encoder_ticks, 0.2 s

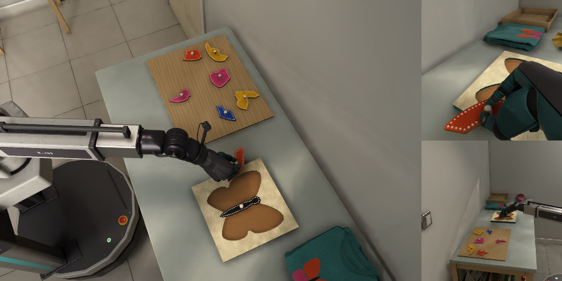R joints 34 89 95 -12 -39 70, 675 -416 72, 64 8 -77, 10 -99 -2, 0, tips 16 37 122, 16 61 122, 6 34 79, -8 30 71, -18 31 63. Torso joints 526. Camera 423 -742 1037, 21 41 -89, 86 -52 -3
2436,3063,95,1917,1604,2845,0,16,37,122,16,61,122,6,34,79,-8,30,71,-18,31,63,526

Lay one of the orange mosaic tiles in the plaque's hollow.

2440,3061,119,1800,1576,3000,0,17,41,120,16,57,121,6,34,79,-9,30,70,-17,32,65,526
